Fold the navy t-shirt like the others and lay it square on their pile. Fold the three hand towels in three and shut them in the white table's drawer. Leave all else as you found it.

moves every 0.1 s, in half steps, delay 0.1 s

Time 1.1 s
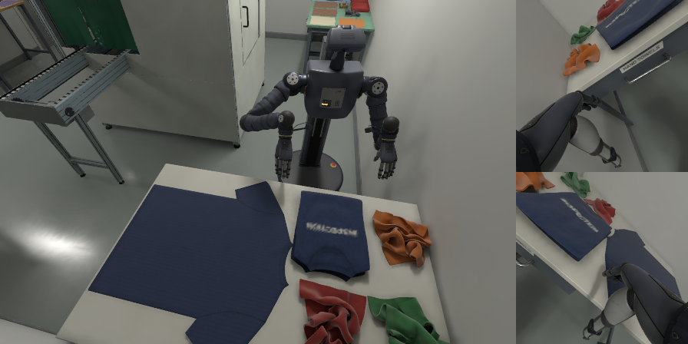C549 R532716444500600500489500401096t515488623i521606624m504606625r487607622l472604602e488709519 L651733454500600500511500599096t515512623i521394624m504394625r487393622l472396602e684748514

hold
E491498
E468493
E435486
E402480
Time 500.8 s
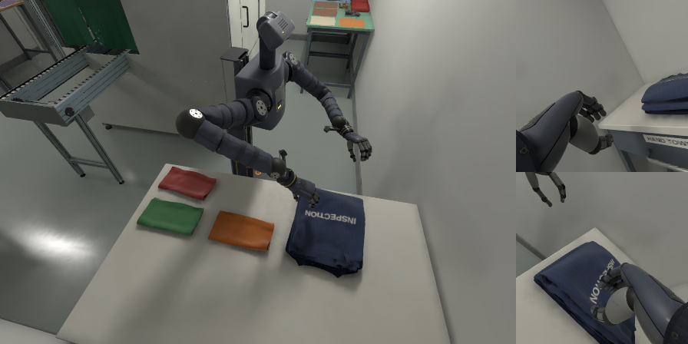C549 R544705390508600499598491485035t515522624i521572625m504572625r488572622l472575609e446621405 L619714451515566426464573558036t515479624i521428625m504428626r488427621l472425609e602705581

L483562481487526481500
L475570489491526484500
L470574496494526487500
L464576503497524488500e454536485
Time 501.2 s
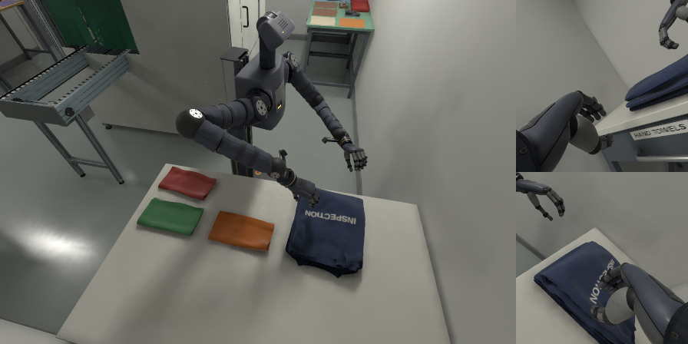C549 R544705390508600499598491485035t515522624i521572625m504572625r488572622l472575609e446621405 L615727447508558419486581557036t515479624i521428625m504428626r488427621l472425609e593715577

L459572507498524490500e455534487
L457570510499522494500e460528489
L462562513500520496500e468520492
L464554512501516497500e474516492
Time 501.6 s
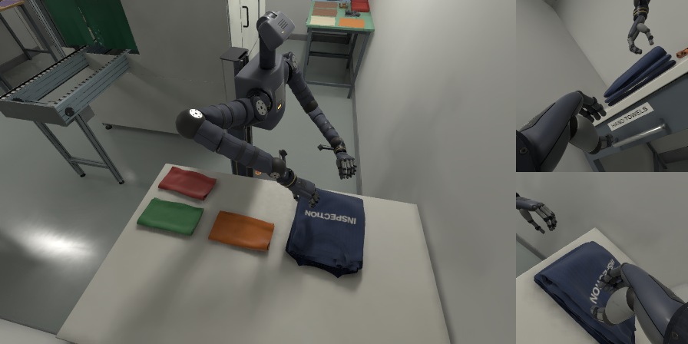C549 R544705390508600499598491485035t515522624i521572625m504572625r488572622l472575609e447621405 L606743449498557418500582557036t515479624i521428625m504428626r488427621l472425609e583722575

L472542510502512499500e481512495
L477528508502510499500e488508497
L487516506
L497506503500502500500
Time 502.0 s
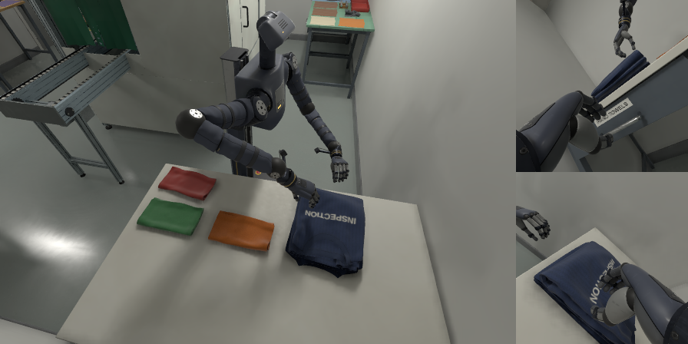C549 R544705390508600499598491485035t515522624i521572625m504572625r488572622l472575609e446621405 L600751451492557419506582557036t515479624i521428625m504428626r488427621l472425609e579725574

hold
hold
hold
L496506476500502500500
L494514452498504501500
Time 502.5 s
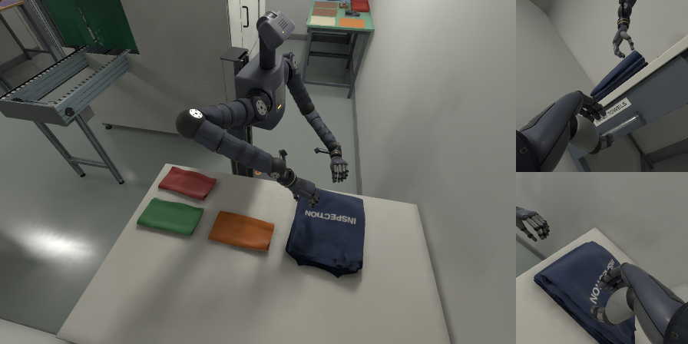C549 R544705390509600499598491485035t515522624i521572625m504572625r488572622l472575609e446621405 L600751451491557419506582557036t515479624i521428625m504428626r488427621l472425609e578725574

L494518442498506501500
R500502500 L494518448
L495516454500504500500
L493518459498504501500
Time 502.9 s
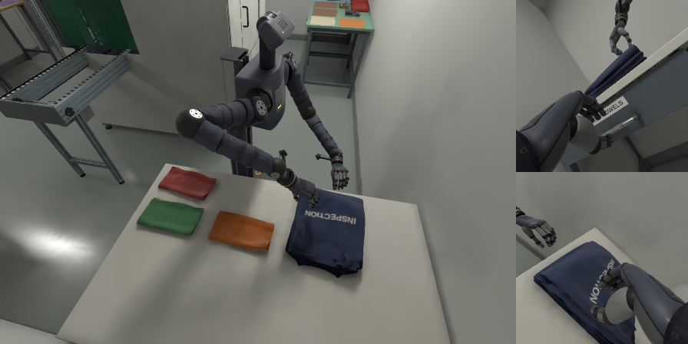C549 R544705390508600499598491485035t515522624i521572625m504572625r488572622l472575609e447621405 L599754440488557418508583556036t515479624i521428625m504428626r488427621l472425609e578725561

L495518463
L495518465500502500500
L495518469
L497518473
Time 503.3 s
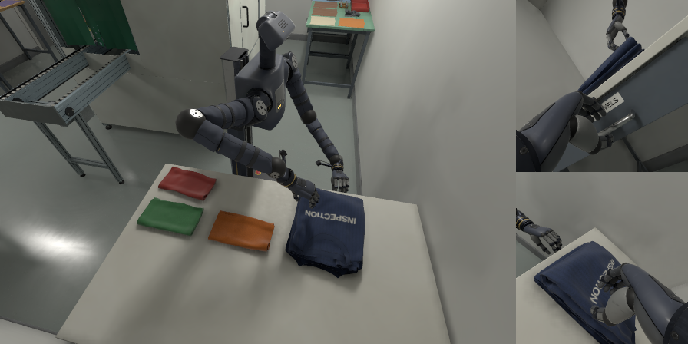C549 R544705390509600499598491485035t515522624i521572625m504572625r488572622l472575609e447621405 L597758432486556418509583555036t515479624i521428625m504428626r488427621l472425609e577724550

L497518477
L496516480e501488469
L497510488e503490481
L500504496
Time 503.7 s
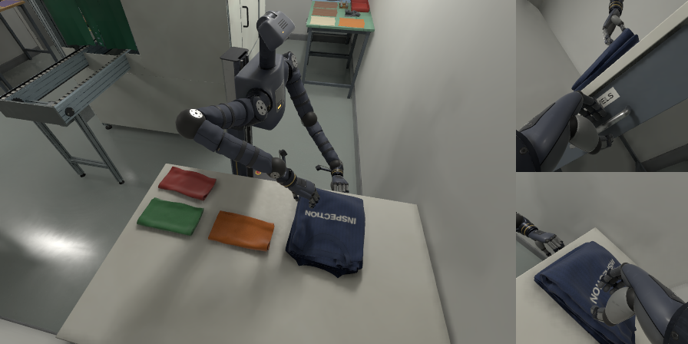C549 R544705390508600499598491485035t515522624i521572625m504572625r488572622l472575609e447621405 L596762427486556418509583555036t515479624i521428625m504428626r488427621l472425609e576722541

hold
hold
Lt500496500i500503500m500505500r500504500l500504500
Lt500495500i500504500m500506500r500505500l500505500
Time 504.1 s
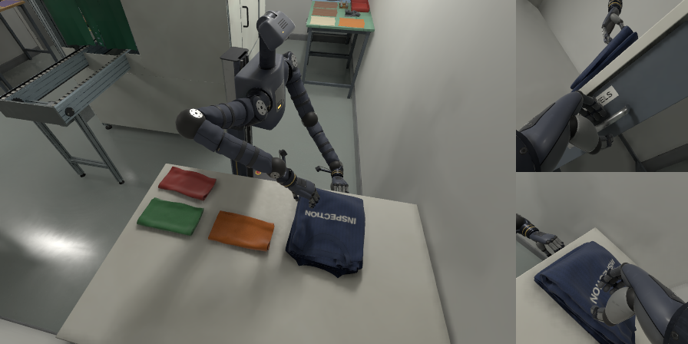C549 R544705390508600499598491485035t515522624i521572625m504572625r488572622l472575609e447621405 L596763426486556418509583555035t515478624i521428625m504428626r488427621l472426609e576721540

Lt500495500i500504500m500506500l500505500
Lt500496500i500504500m500506499r500505500l500505500
Lt500496500i500504500m500506500r500505500l500505500
Lt500496500i500504500m500505500r500505500l500506500
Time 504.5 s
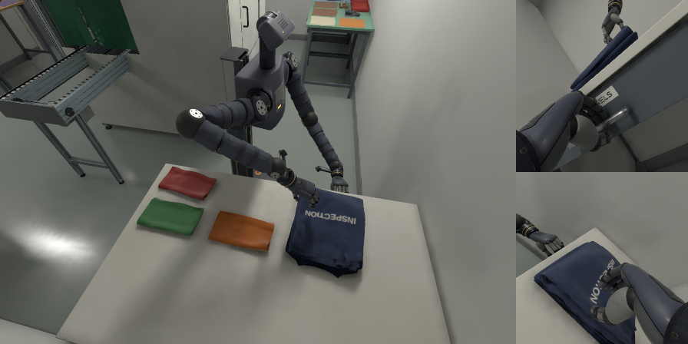C549 R544705390508600499598491485035t515522624i521572625m504572625r488572622l472575609e447621405 L596763426486556418509583555023t515472624i521434625m504436625r488434621l472432609e576721540

Lt500496500i500504500m500505500r500505500l501506500
Lt500496500i500504500m500506500r500505500l501506500
Lt500496500i500504500m500505500r500505500l500506500
Lt500495500i500504500m500505500r500505500l500506500
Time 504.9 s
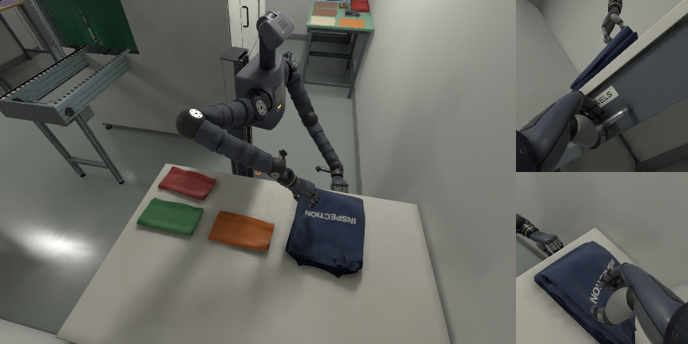C549 R544705390509600499598491485035t515522624i521572625m504572625r488572622l472575609e447621405 L596763426486556418509583555012t515468624i521439625m504443626r488440621l473440609e576721540

Lt500495500i500505500m500505500r500505500l500506500
Lt500499500i500505500m500504500r500505500
Lt500501500i500505500r500503500l500501500
Li500505500r500499500
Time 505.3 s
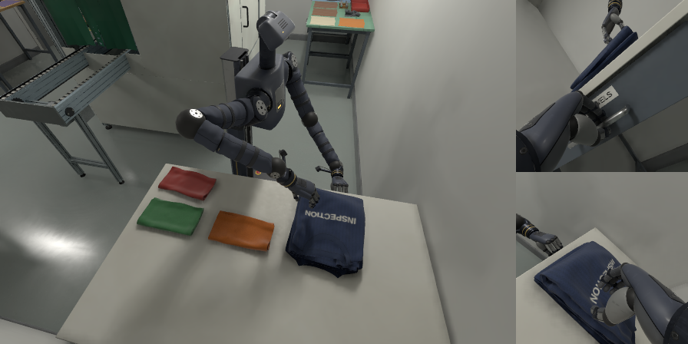C549 R544705390509600499598491485035t515522624i521572625m504572625r488572622l472575609e447621405 L596763426486556418509583555004t515466625i521444625m504449626r488445622l472446610e576721540

Lt500496499i500501500m500501499r500501499l500502499
Lt501484495i500505497m500504498r500503499
Lt503472489i499511494m501507496r500504498l501502499
Lt504466484i499514493m501510495r501505498l501502499
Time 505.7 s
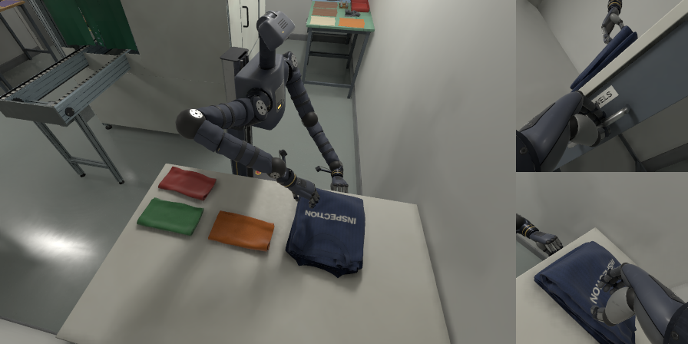C549 R544705390509600499598491485035t515522624i521572625m504572625r488572622l472575609e447621405 L596763426486556418509583555000t515463624i521449624m504450625r487445622l472446609e576721540

Lt504469484i499512494r501506498
Lt504470485r501505498
hold
Lr500505498
Lm501507496
L502496504
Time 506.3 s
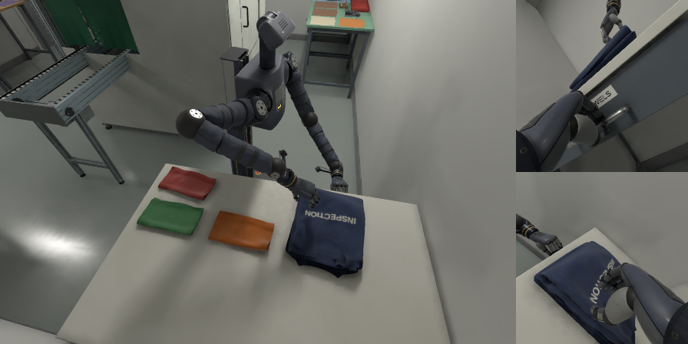C549 R544705390508600499598491485035t515522624i521572625m504572625r488572622l472575609e447621405 L596763426486556418510583555000t515461624i519450623m504452625r487446622l472446609e576721540

L503496512
L506496519r501506497
R499498503 L507496525e515506533
L508496529e517504538
